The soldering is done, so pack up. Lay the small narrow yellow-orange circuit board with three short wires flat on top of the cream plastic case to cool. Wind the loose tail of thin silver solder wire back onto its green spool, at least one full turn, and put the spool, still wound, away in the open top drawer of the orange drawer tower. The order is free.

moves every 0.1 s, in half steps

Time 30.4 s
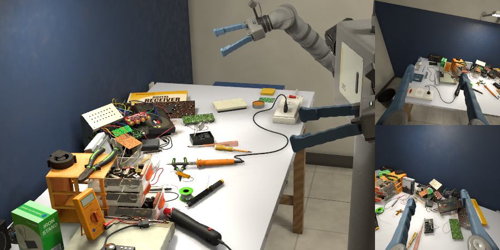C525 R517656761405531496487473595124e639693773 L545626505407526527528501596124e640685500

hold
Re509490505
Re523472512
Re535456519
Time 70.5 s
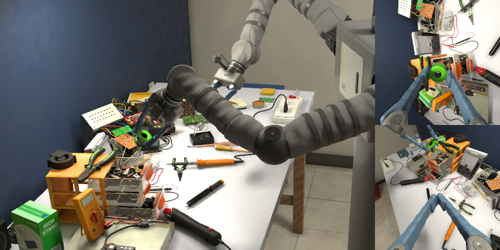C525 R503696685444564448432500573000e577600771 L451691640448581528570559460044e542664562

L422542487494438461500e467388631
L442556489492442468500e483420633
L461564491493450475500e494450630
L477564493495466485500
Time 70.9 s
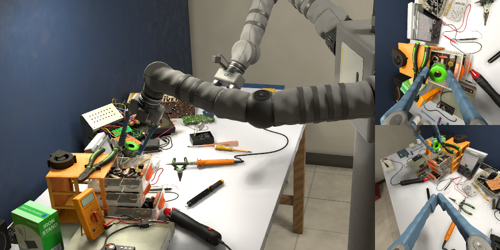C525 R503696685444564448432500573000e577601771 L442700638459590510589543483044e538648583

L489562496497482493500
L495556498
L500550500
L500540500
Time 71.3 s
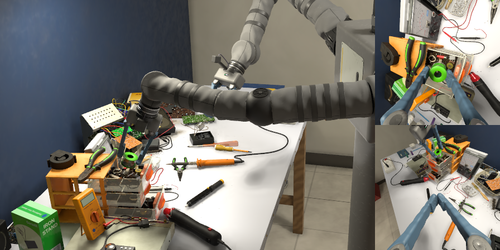C525 R503696685444564448432500573000e577601771 L441708638460591507590541487044e538650590

L501532502
hold
hold
L500504500
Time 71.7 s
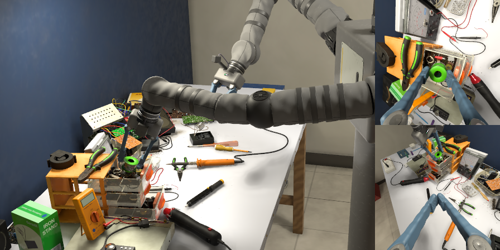C525 R503696685444564448432500573000e577601771 L441711638460591507590541487044e539652590

hold
hold
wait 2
L500504500
L497506499500498500500
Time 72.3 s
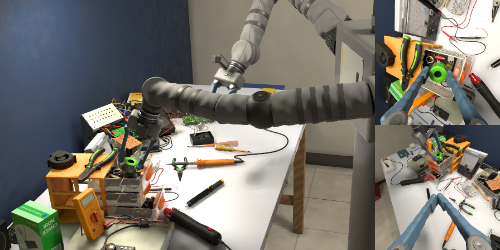C525 R503696685444564448432500573000e577601771 L441712638460591507590541487044e539652590

L497510499
L497512499
L498512501
L498512501
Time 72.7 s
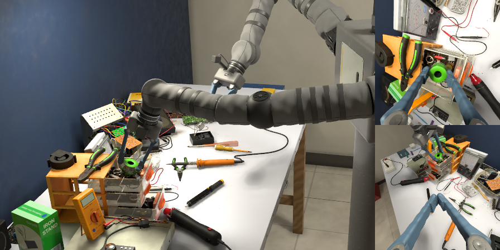C525 R503696685444564448432500573000e577601771 L440713638460591507590541488044e539653591

L500500500
L500496500
hold
hold
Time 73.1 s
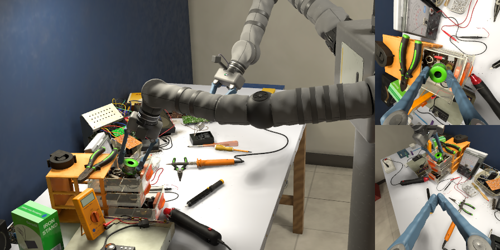C525 R503696685444564448432500573000e577601771 L440713638460591507590541488043e539653591

hold
hold
R500500500500500500540 L496500502500500500511
L496498502
L503486501
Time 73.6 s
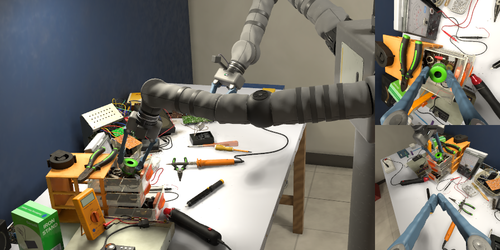C525 R503696685444564448432500573003e577601771 L440713638460591507590541488043e539652592

L510470498
L522450495
L534436493
L552426490504500498500
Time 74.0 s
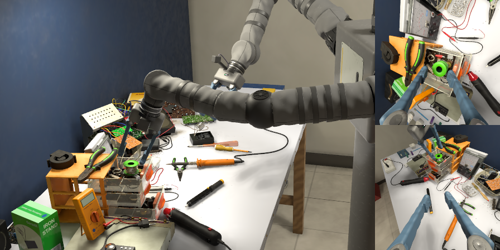C525 R503696685444564448432500573040e577601771 L443705637459591507590541488054e538650586

L567424488507500497500
L577432485509498496500
L577444485508498494500
L569460487508498494500
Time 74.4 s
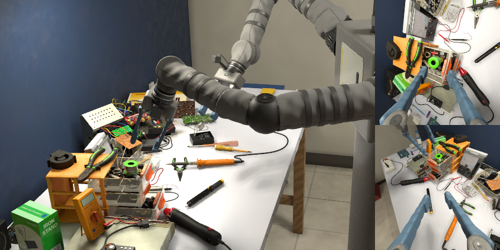C525 R503696685444564448432500573040e577601771 L455695635460591510591541491054e538646570

L554470489
L534482493e505502467
L519492498503500497500
hold
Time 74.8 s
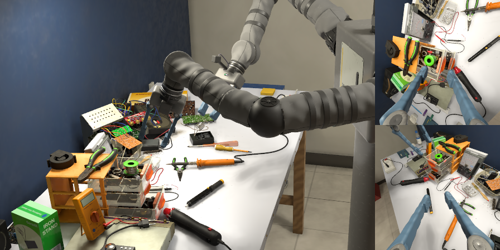C525 R503696685444564448432500573040e577601771 L460692634461591513591540492054e539646564

hold
hold
L500500500500500500500
hold
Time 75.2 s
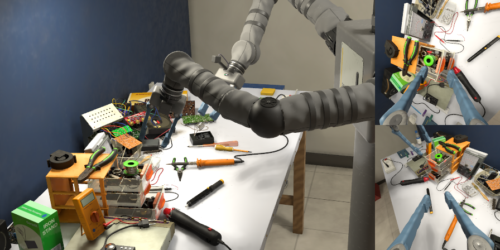C525 R503696685444564448432500573040e577601771 L460692634462592513592539492054e539646564

hold
hold
hold
hold
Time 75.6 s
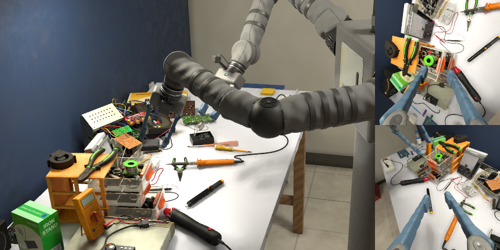C525 R503696685444564448432500573040e577601771 L460692634462592513592539492054e539646564

done
